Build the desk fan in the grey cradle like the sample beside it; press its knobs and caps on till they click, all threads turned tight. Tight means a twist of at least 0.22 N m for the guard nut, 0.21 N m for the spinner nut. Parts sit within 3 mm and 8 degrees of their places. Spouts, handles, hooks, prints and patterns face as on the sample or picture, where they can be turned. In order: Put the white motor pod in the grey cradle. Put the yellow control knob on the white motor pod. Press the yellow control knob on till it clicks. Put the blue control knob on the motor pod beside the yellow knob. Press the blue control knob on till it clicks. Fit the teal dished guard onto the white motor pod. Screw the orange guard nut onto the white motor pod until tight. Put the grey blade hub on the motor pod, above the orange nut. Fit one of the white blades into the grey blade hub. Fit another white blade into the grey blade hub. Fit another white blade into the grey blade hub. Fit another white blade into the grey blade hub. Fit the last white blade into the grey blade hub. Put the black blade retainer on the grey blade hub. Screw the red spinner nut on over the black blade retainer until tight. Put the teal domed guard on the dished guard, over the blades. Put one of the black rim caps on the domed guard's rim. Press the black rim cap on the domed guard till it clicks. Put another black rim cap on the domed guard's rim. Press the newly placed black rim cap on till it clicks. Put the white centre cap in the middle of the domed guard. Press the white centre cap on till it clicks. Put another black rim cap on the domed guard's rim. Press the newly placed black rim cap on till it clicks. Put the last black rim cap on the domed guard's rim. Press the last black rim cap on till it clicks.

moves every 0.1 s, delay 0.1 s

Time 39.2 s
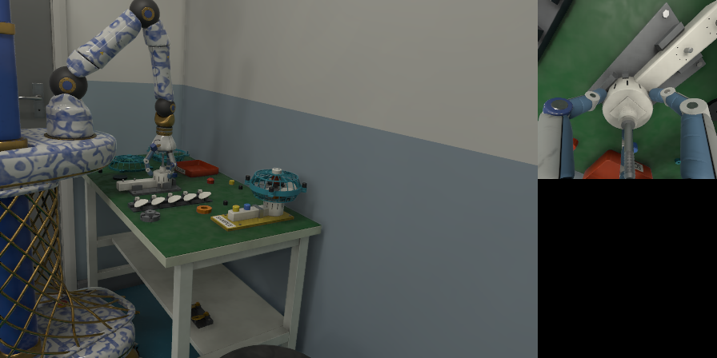C515 R408609642499600500423499564069t500459646i537522646m463522647e395468621

Rt500492500i506503500m494504499
Rm497501500
Rm499500500
hold
hold
R500487500
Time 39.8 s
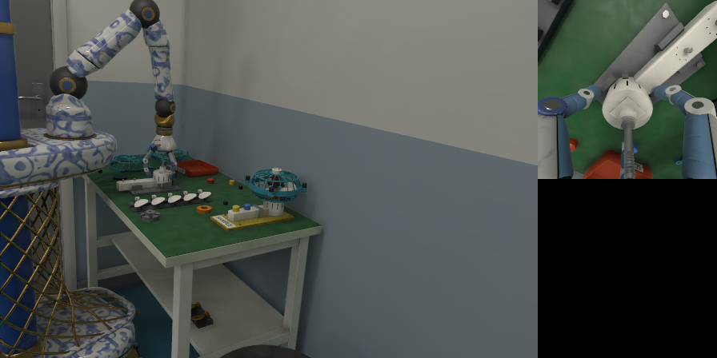C515 R408609642499600499423499564084t500450646i543525646m457525646e395468621

R500474501500500499500
R500462500
R501456501501500499500
R501460500
R500470500
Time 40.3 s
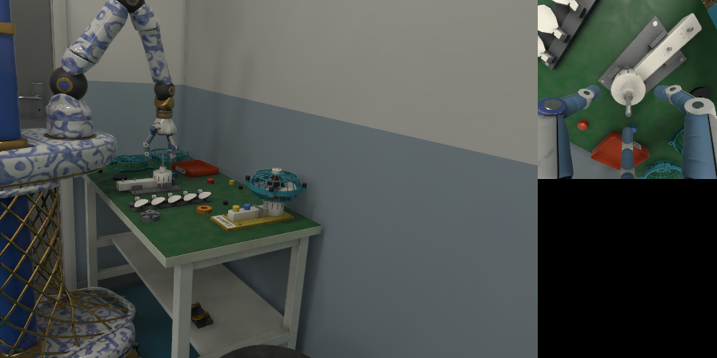C515 R408591642501600500423500564084t500450646i543525646m457525646e385458612

R500483501
hold
hold
hold
R508497504500505500500t500503500i498498500m502498500
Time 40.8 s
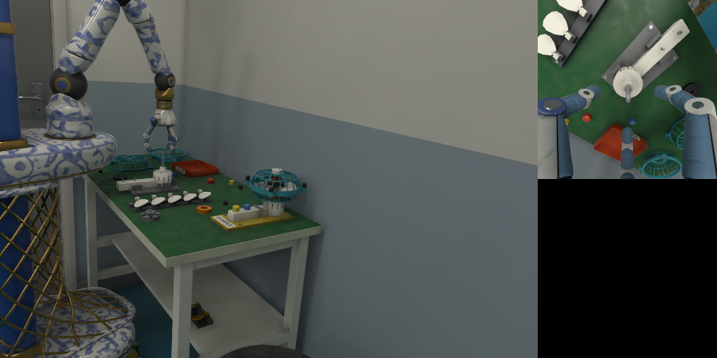C515 R408585642500600500423500564084t500450646i543525646m457525646e379454607

R518493510500511500500t500509500i493495500m507496500
R530491517500520500500t500512500i490494500m510494500
R540493522500528500500t500512500i490494500m510494500
R546503526500534500500t500511500i490494500m510494500
R549515527500538500500t500511500i490494500m510494500
